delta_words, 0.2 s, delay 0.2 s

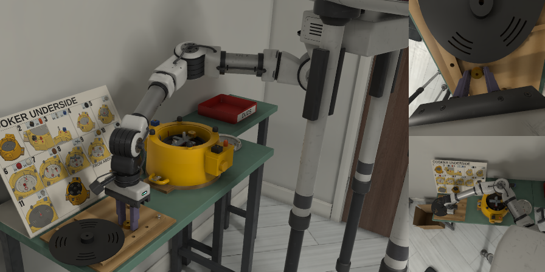R -169 665 938, -1 100 -1, -83 0 55, 31. Base. Camera 1447, 2 41 91, 100 -4 0

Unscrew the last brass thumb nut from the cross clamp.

R right 8 up 80 away 19 cw 8 B500500500
